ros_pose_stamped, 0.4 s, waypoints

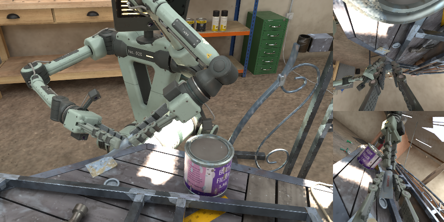R 547 284 94, 4 100 -1, 85 -3 52, 26. L 526 330 122, 47 -60 -65, 77 63 -2, 18. Camera 909 682 505, -70 -49 -52, -58 82 0
right_pose: {position: {x: 0.5472, y: 0.2843, z: 0.0941}, orientation: {x: -0.360, y: -0.613, z: -0.620, w: 0.332}}
right_gripper: {position: 0.0261}
left_pose: {position: {x: 0.5262, y: 0.3299, z: 0.1218}, orientation: {x: 0.386, y: 0.821, z: -0.188, w: 0.376}}
left_gripper: {position: 0.0179}

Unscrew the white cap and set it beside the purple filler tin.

right_pose: {position: {x: 0.5456, y: 0.2850, z: 0.0919}, orientation: {x: -0.350, y: -0.589, z: -0.667, w: 0.293}}
right_gripper: {position: 0.0004}
left_pose: {position: {x: 0.5273, y: 0.3299, z: 0.1225}, orientation: {x: 0.011, y: 0.906, z: -0.328, w: 0.268}}
left_gripper: {position: 0.0000}
